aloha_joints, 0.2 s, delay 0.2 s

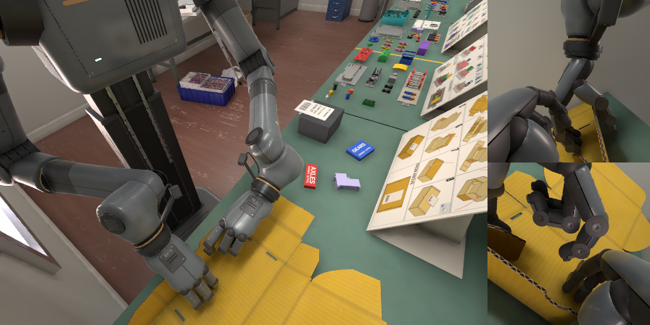R joints -17 21 -28 117 -6 -62 31, 431 -185 820, -3 0 -100, 100 3 -3, 51, tips 17 13 124, 27 82 125, 6 80 125, -16 80 121. L joints 20 23 -46 96 82 -45 -48, 443 -106 862, -9 -49 -87, -18 86 -47, 34, tips 17 -12 110, 27 -81 113, 6 -44 75, -13 -40 67. Torso joints 739. Base. Camera 636 -210 1347, -49 47 -73, 74 67 -6
[0.354, 0.403, -0.795, 1.680, 1.423, -0.790, -0.835, 0.35, 0.017, -0.012, 0.110, 0.027, -0.081, 0.113, 0.006, -0.044, 0.075, -0.013, -0.040, 0.067, -0.293, 0.370, -0.487, 2.046, -0.111, -1.075, 0.548, 0.54, 0.017, 0.013, 0.124, 0.027, 0.082, 0.125, 0.006, 0.080, 0.125, -0.016, 0.080, 0.121, 0.739, 0.000, 0.000, 0.000]

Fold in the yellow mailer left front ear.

[0.366, 0.375, -0.798, 1.642, 1.490, -0.827, -0.893, 0.35, 0.017, -0.012, 0.112, 0.027, -0.081, 0.113, 0.006, -0.044, 0.075, -0.013, -0.040, 0.067, -0.274, 0.368, -0.486, 2.012, -0.086, -1.090, 0.543, 0.56, 0.017, 0.014, 0.124, 0.027, 0.083, 0.126, 0.006, 0.087, 0.126, -0.016, 0.080, 0.121, 0.738, 0.000, 0.000, 0.000]
